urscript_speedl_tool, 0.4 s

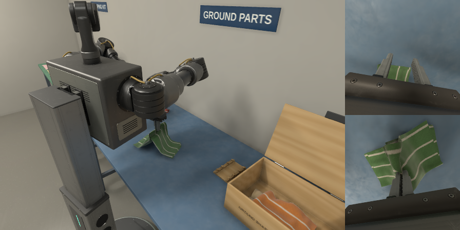R -97 676 1031, 0 100 1, 78 0 -62, 3. L -285 671 1166, 0 100 0, 62 0 79, 45. Base. Camera 803, -1 49 87, 100 1 0

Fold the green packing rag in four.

speedl(in_tool([0.002, 0.001, -0.116, 0.00, 0.00, 0.00]), a=5) # right
rq_move(255) # right
speedl(in_tool([0.000, 0.000, 0.000, 0.00, 0.00, 0.00]), a=5) # left
rq_move(151) # left
set_base([0.000, 0.000, 0.000])
